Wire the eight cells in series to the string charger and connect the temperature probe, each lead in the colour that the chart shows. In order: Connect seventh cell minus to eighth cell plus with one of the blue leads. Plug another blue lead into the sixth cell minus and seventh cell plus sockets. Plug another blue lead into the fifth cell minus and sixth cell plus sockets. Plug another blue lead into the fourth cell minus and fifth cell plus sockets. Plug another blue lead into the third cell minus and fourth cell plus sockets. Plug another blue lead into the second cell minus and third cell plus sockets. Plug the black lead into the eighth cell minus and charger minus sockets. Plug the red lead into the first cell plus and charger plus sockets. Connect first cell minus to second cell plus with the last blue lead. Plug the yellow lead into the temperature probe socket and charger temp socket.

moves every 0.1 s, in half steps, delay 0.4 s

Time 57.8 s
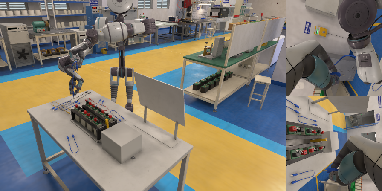C527 R385659568489575435598499482000t521544653i524571655m509555579e334655705 L393613576518576438590512541000t521454653i524427655m509445579e514554660

R580526473499486494500 L580562469498474500500e520532501
R574528472499488494500 L580562471500472500500e520536501
R564532470499488494500 L580564471500472500500e516538501
R546540467501488494500 L580568471500472498500e514540498
R527540460499490496500 L578562468498474500500e512536500
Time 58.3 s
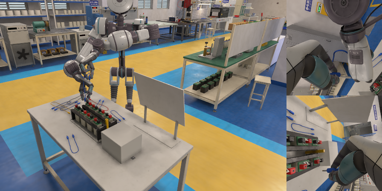C527 R407666561501575434600494495000t521544653i524571655m509555579e347655697 L415630569533576444578512562000t521454653i524427655m509445579e521564659

R514540462499492496500 L578562468498474500500e512536502
R508540467499492496500t503514496m500501499 L580562471500472500500e510538502
R507536473 L580562473500472500500e506538501
R505530481500498500500 L575560474498474498500e504536501
R504518487 L563548476498480498500e500530502
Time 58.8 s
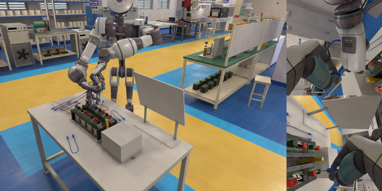C527 R422675553512575435599489506000t521544653i524571655m509555579e360653689 L437646561545577454560512579000t521454653i524427655m509445579e526573660

R499512492 L541534484500486500500e500522502
L522516491500492500500
hold
hold
R500500500
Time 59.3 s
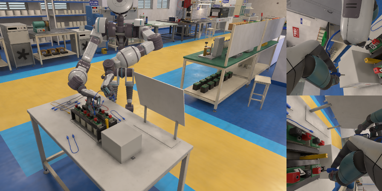C527 R424683546516574435599487510000t521544653i524571655m509556579e367649684 L456660555554576464542512590000t521454653i524427655m509445579e528583660

hold
hold
hold
L500500498
hold
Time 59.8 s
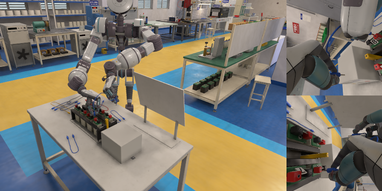C527 R424684546516574435599487510000t521544653i524571655m509556579e368649684 L460664554556576467537512592000t521454653i524427655m509445579e528584660

hold
hold
hold
R502500502
R501500504502500500500
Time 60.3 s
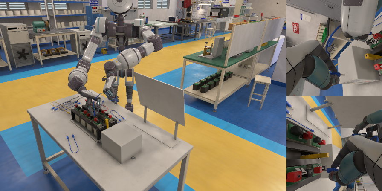C527 R424685546516574435599487510000t521544653i524571655m509556579e368649684 L460664553556576467537512592000t521454653i524427655m509445579e527584660

R501500504
R502498502
R502502500500500502500
R502506498
R505506497
R505506497
R502504498
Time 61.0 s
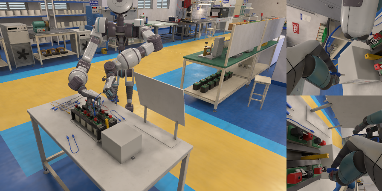C527 R424685546516575435599487510000t521544653i524571655m509556579e368649684 L460664553556576467537512592000t521454653i524427655m509445579e527584660

R498506500
R498508500
R498508500
R500504500
Rt504514496
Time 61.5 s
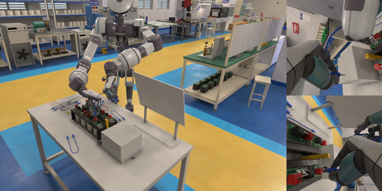C527 R425686546515575435599488510000t521544653i524571655m509556579e369649684 L460664553556576467537512592000t521454653i524427655m509445579e527584660

hold
hold
R498506500t505517495i503483494m500500501
R498510500t506527490i505474489
R496516501t506531487i506470486
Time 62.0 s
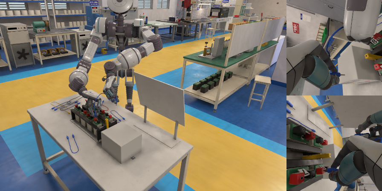C527 R425687546515575435599488510000t521544653i524571655m509556578e369649684 L460664553556576467537512592000t521454653i524427655m509445579e527584660

R496520501i506469486
R494522499t506530488m500500499
R494524499
R494526499
R494526499
